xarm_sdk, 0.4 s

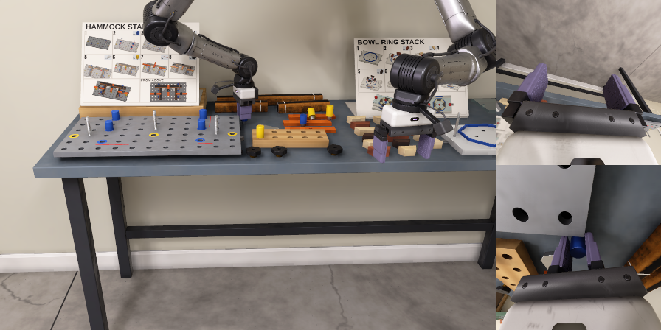R -247 -162 40, 0 0 -100, -99 -10 0, 24. L 446 50 180, 0 0 -100, 0 -100 0, 94. Base. Camera 1278 -462 593, -88 18 -44, 20 98 0
right.set_servo_cartesian([-247.0, -162.2, 39.6, -179.8, -0.1, -84.1])
right.set_gripper_position(219)
left.set_servo_cartesian([446.0, 49.5, 179.6, -180.0, 0.0, 0.0])
left.set_gripper_position(850)
base.move(0.0, 0.0, 0.0)

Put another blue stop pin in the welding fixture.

right.set_servo_cartesian([-245.4, -170.6, 109.8, -179.8, -0.1, -84.0])
right.set_gripper_position(0)
base.move(0.1, 0.1, 0.0)
